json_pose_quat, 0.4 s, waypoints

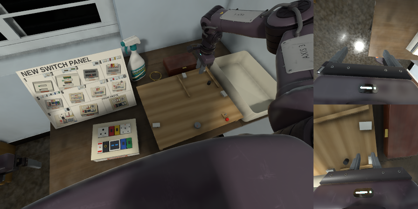R 571 -440 99, -1 1 -100, 100 -10 -1, 32. L 333 420 127, 0 0 -100, 0 -100 0, 110. Base. Head -20 60. Camera 118 -23 698, 47 -17 -87, -34 -94 0
{"right": {"position": [0.571, -0.440, 0.099], "rotation": [0.004, -0.740, -0.672, 0.000], "gripper": 0.032}, "left": {"position": [0.333, 0.420, 0.127], "rotation": [0.000, 1.000, 0.000, -0.001], "gripper": 0.110}, "base": [0.000, 0.000, 0.000], "head": [-0.348, 1.049]}

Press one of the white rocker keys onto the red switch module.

{"right": {"position": [0.585, -0.475, 0.085], "rotation": [0.001, -0.741, -0.672, 0.001]}, "left": {"position": [0.332, 0.421, 0.127]}}
